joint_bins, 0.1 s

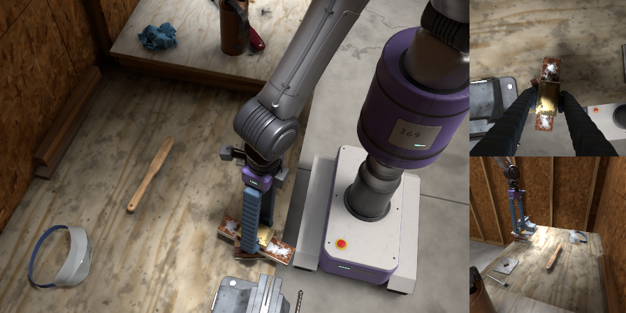R joints 34 36 109 0 35 69, 572 -372 113, 0 0 -100, -97 24 0, 49. Torso joints 211. Camera 1052 -299 1139, -55 -15 -83, -25 97 0

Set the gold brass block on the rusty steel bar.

128 129 129 128 126 128 47 128
